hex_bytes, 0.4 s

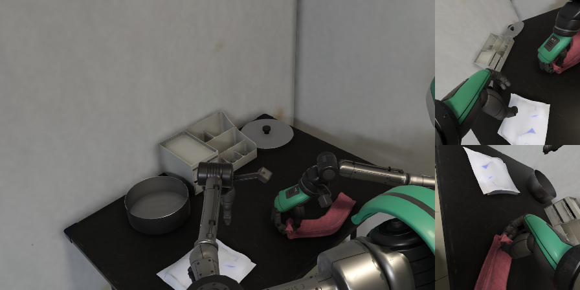R 132 926 898, 5 100 -2, -100 5 6, 9, tips 16 35 124, 23 61 125, 6 58 125, -10 41 66, -21 39 59. L -32 770 818, 1 100 -1, 3 -1 -100, 52, tips 15 -13 125, 24 -80 125, 7 -80 125, -10 -40 66, -21 -39 59. Base. Camera 1679, -4 57 82, 100 7 0

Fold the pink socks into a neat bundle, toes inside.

8017ED7FC800800800FFF80484A7FE8027AC7FE8007B3800800800800800800800800800800800800800741800800800800800800800800800800800800800800800800800800
